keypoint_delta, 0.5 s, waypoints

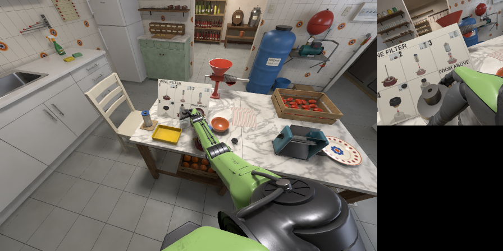R -19 643 697, -64 62 45, 59 2 81, 90, tips 16 -6 125, 24 99 126, 7 101 125, -10 43 57. Base. Camera 1566, 0 74 68, 100 0 0

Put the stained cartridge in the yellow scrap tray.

R557408443530527517524520485t499508499i500493499m500490500r500497510 B500500500
